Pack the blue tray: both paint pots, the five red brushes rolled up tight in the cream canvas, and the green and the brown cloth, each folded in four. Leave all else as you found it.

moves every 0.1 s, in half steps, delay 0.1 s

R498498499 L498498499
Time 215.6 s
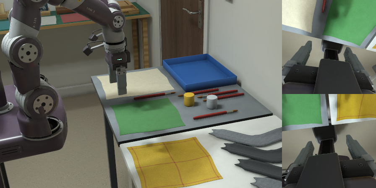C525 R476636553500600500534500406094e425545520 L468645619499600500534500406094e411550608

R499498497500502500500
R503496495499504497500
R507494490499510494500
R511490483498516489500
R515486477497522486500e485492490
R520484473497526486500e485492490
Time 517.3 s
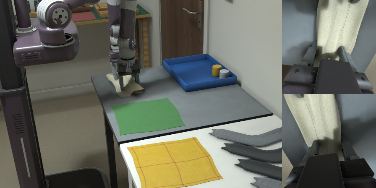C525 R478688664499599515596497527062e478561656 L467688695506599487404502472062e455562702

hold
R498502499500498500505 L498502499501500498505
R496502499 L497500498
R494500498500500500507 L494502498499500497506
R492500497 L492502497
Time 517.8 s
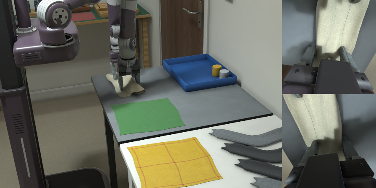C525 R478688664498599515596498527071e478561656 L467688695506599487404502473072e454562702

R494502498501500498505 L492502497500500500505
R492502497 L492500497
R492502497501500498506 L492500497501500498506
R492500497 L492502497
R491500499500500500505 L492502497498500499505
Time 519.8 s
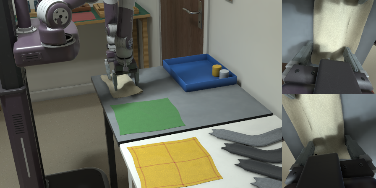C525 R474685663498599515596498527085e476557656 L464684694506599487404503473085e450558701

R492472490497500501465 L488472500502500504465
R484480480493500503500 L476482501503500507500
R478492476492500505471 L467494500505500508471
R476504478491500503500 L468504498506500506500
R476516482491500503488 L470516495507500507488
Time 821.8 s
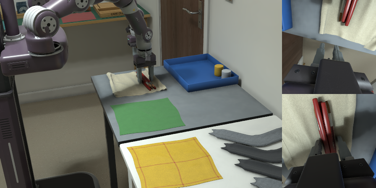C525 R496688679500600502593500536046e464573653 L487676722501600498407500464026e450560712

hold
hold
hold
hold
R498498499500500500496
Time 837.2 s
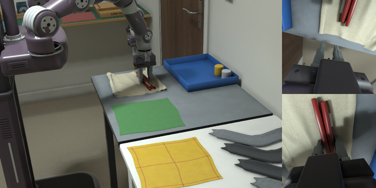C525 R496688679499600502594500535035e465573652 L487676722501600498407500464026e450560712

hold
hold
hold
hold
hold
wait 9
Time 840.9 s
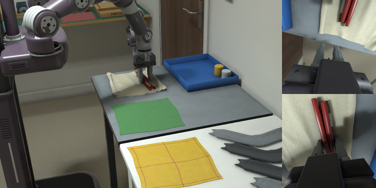C525 R496688679499600502594500535035e465573652 L487676722501600498407500464026e450560712

hold
hold
hold
hold
hold
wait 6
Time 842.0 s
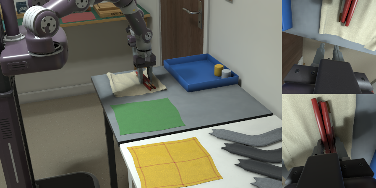C525 R496688679499600502594500535035e465573652 L487676722501600498407500464026e450560712

hold
hold
hold
hold
hold
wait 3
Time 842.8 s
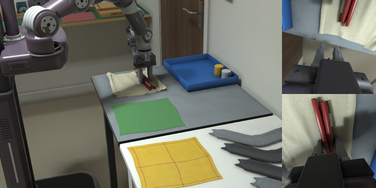C525 R496688679499600502593500535035e465573652 L487676722501600498407500464026e450560712

hold
hold
hold
hold
hold
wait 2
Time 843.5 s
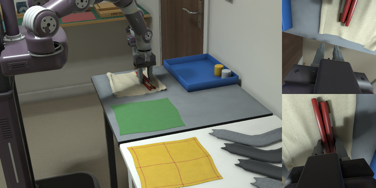C525 R496688679499600502594500535035e465573652 L487676722501600498407500464026e450560712

hold
hold
hold
hold
hold
hold
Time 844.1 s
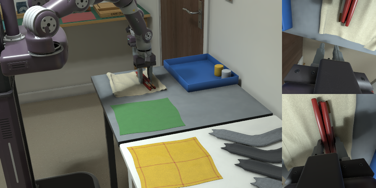C525 R496688679499600502594500535035e465573652 L487676722501600498407500464026e450560712

hold
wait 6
R499496497498498499500
R498494499
R497494501498500499500
R494496501500504500500
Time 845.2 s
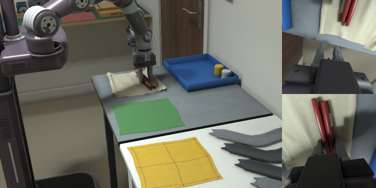C525 R496687679500600502593500536035e464573653 L487676722501600498407500464026e450560712

R496496502500506500500
R495498504500506500500
R495498504500506500500
R495498504500506500500
R495496504500506500500
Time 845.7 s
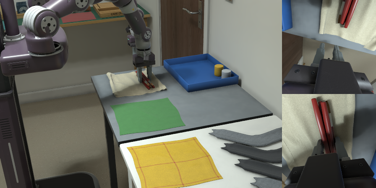C525 R496687680500600501595500532035e464573654 L487676722501600498407500464026e450560712

R495498504500506500500
R496498502500506500500
R497500501
R497502501
hold
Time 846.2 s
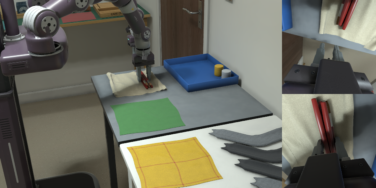C525 R495687681500600501596500528035e463574654 L487676722501600498407500464026e450560712

R498500499
hold
hold
hold
hold
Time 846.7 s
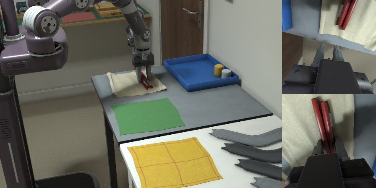C525 R495688682499600501596500528035e463574654 L487676722501600498407500464026e450560712

hold
R499500497500502500510
hold
hold
hold
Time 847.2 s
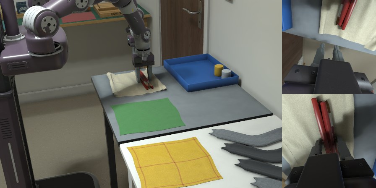C525 R495688682499600501596500527045e463574654 L487676722501600498407500464026e450560712

hold
R497498498500500500490
hold
hold
R498498499500500500504
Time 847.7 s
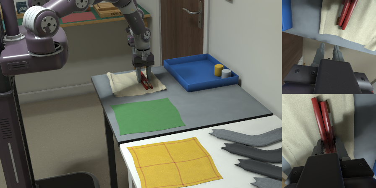C525 R495688681499600501596500527036e463574654 L487676722501600498407500464026e450560712

hold
R498498499501500498506
hold
hold
R499490497
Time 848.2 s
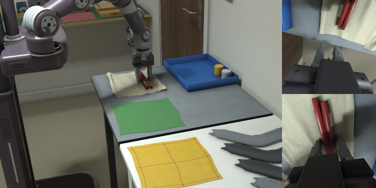C525 R495688682500600501596500527046e463574654 L487676722501600498407500464026e450560712

R499482497
R498474499
R498468499500500500494
R498466499
R499468497
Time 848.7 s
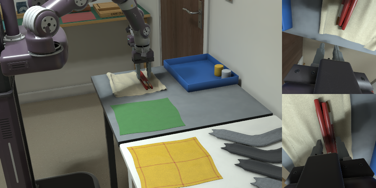C525 R495682682500600501596500527040e462568653 L487676722501600498407500464026e450560712

R498478496
R498488499
R498496499
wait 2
R501498496 L499498497
R504498493500500500497 L502498497500502500500
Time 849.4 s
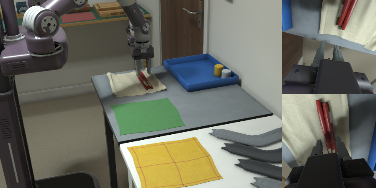C525 R495679681500600501596500527040e462566653 L487676722501600498407500464026e450560712

R509496489 L506498494500504500500
R515496484502500501500 L509500494498506499500
R521494478 L511500490498508499500
R525494473502498501500 L515500488498510499503
R527496473503498499500 L517500485498510499500
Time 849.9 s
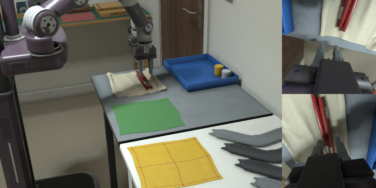C525 R499678678499600502596500527037e465566649 L490677721501600497405500469026e451562711

R526498474503500499497 L519500481500508500500
R528498475 L519500474500504500500
R530498479 L522502469
R531500482 L522504466
R531500482 L522502466
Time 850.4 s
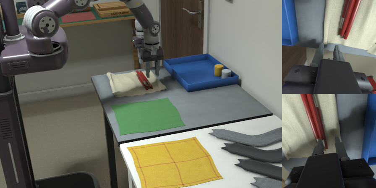C525 R507678672499600503596500527034e469568645 L496678715500600497404500473029e454565707

R528500483 L520502465
R525502483500500500497 L519504467501500498503
R519504486500500500497 L516506468
R513508492 L512508470498500499500
R508506495 L508506477
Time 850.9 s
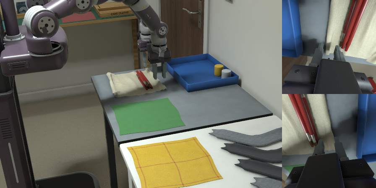C525 R514679668499600503596500527031e472572642 L501679707501600497404500473032e456569702

R505504496 L504504486
L501502491
hold
hold
hold
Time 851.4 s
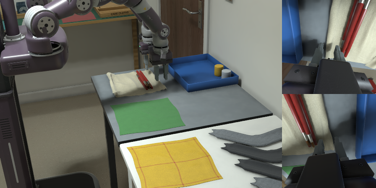C525 R515680667499600503596500527031e472573642 L502680704501600496404500473032e456570700

R498500499
R500502500500500500497 L500502500500500500496
R500508500 L503506499
R502510501 L503510499500500500493
R503514499 L503514499
R503516499500500500497 L503516499
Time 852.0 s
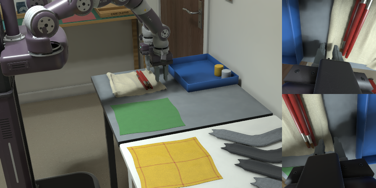C525 R515682668499600503596500527028e473576642 L503682704501600496404500473024e457573701

R502516501 L504516501
R500516500 L500516500
R498516499 L500514500
R498514499 L498514499
R498508499 L498510499
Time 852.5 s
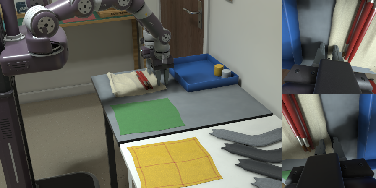C525 R516687668498600503596501527025e474580642 L504687704501600496404500473024e458577701

R498504499 L498504499
hold
hold
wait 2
R497500501 L498500499
R497502501 L498502499
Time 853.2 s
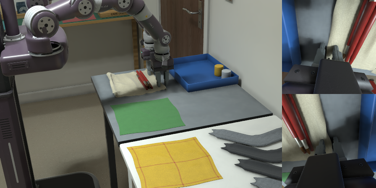C525 R516688668499600503596501527025e474581642 L504688704501600496404500473024e458578701

R498502499 L497502501
R498502499 L497502501
hold
R497502498500500500495 L497502498502500501496
R497502498
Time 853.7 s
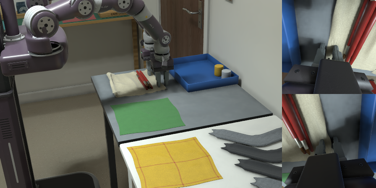C525 R516689668499600503596500527024e474581642 L504688704501600497404500473024e458578701

R494502498501500498495 L494502498500500500494
R492502497 L494502498
R492502497500500500497 L492502497500500500496
R492500497 L491502499
R494500498500500500497 L491502499500500500496
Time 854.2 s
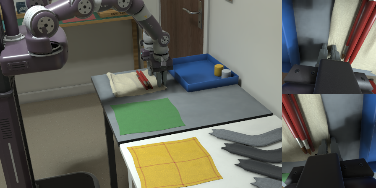C525 R515689667499600503596500527012e473580642 L503689704501600497404500473013e458578700

R494502498 L492502497
R492502497500500500497 L492502497500500500497
R491502496 L492500497
R491502496 L491500499
R492502497 L492502497500500500495
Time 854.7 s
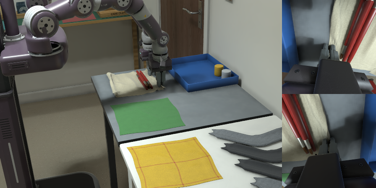C525 R514689667499600504596500527009e473579642 L502688703501600497404500473005e458577700

L494502498
R494502498
hold
R497500498
hold
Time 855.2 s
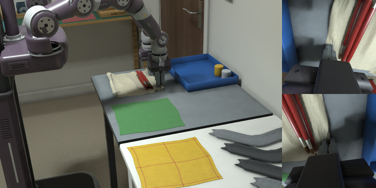C525 R513689667499600504596500527009e473579643 L501688703501600497404500473000e457576700

hold
L497496501
L497494501498500499510
L497488501498500499507
L498484499498502499526
L503480499
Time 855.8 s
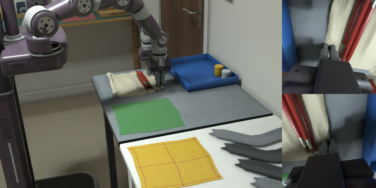C525 R513689667499600504596500527009e473579642 L501687703501600496404500473004e457574700

L504482501500500500520
L504484501
L503490499
L500494500
hold
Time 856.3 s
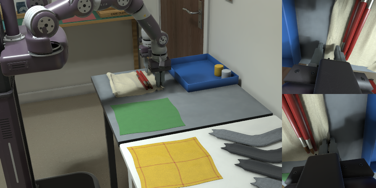C525 R513689667499600504596500527009e473579642 L502684703501600496404500473034e457573700

hold
hold
hold
hold
hold
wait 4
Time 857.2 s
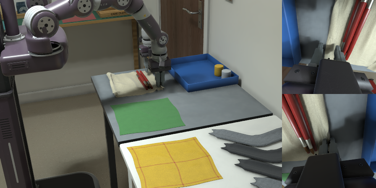C525 R513689667499600504596500527009e473579642 L502684704501600496404500473034e457573701

L498500499
L498502499500500500497
L500504500
R497500498498500499504 L500508500
L498510499
R498500499 L497512498
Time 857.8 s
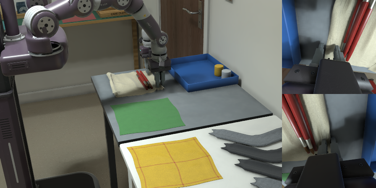C525 R513689667499600503596500527013e473578643 L502686704501600496404500473031e457575701

L498510499
L498510499502500501497
L498506499
R498500499500500500503 L498504499
R498500499500500500503
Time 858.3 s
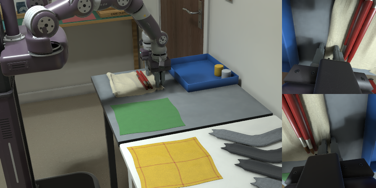C525 R513689667499600503596500527015e473579643 L502688703500600497404499473028e458577700

hold
hold
hold
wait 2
L498500499
R498500499502500501495 L498500499500500500496
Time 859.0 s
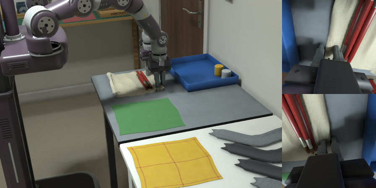C525 R513689667499600503596500527016e473579643 L502688704500600497404500473028e458577700

L497500498
R498500499500500500493 L494502498501500498496
L494500498
R498500499500500500497 L492500497500500500496
L492502497
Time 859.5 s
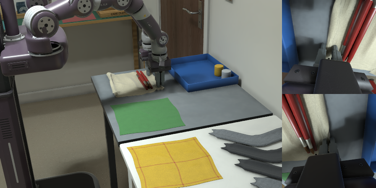C525 R513689667499600503596500527002e473579643 L502688703501600497404500473016e457577700

L492502497500500500496
L491500499
L493500500500500500497
L494500498
L494500498
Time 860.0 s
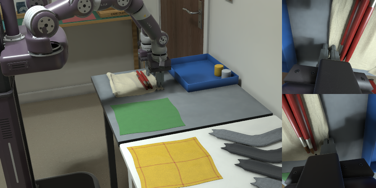C525 R513689667499600503596500527002e473579643 L501688703501600497404500473010e457576700

hold
hold
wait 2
L498498499
L498496499
L500494500
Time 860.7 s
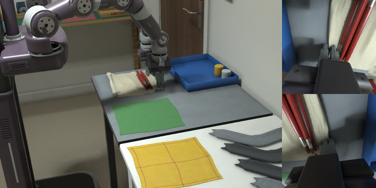C525 R513689667499600503596501527002e473579643 L500688703501600497404500473010e457575700

L502494501
L504494501
L506494502
L508494503
L508496503
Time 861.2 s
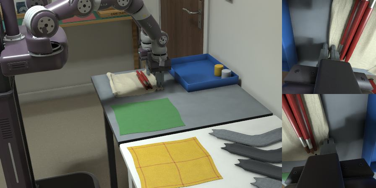C525 R513689667499600503596501527002e473579643 L502687703501600497404500473010e457576700

hold
hold
hold
hold
L497498498500500500497
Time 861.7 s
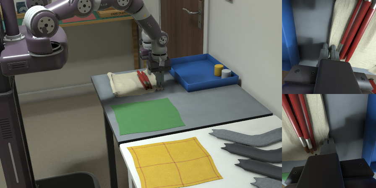C525 R513689667499600503596501527002e473579643 L502687703501600497404500473010e457576700

L496500499500500500495
L496500499
L496500499
hold
L497500498
